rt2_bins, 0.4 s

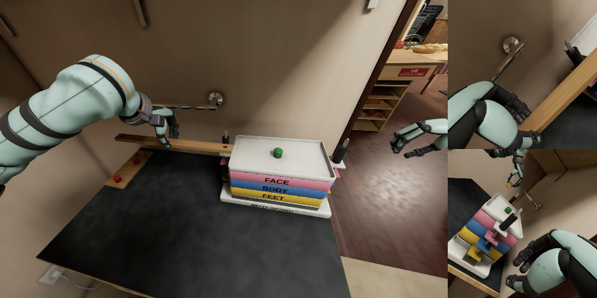R 623 -316 197, 5 34 -94, 21 91 35, 14, tips 13 26 105, 18 53 105, 3 53 105. L 534 252 239, 5 0 -100, -100 0 -5, 19, tips 12 -19 105, 18 -50 106, 3 -51 105. Base. Head 14 24. Camera 234 22 486, 74 22 -64, 23 -97 -7

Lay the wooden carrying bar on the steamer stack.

0 128 128 128 128 128 128 210 128 128 128 128 128 128 128 128 128 128 79 143 129 128 126 242 128 128 128 128 128 128 128 128 128 128 128 128 128 128
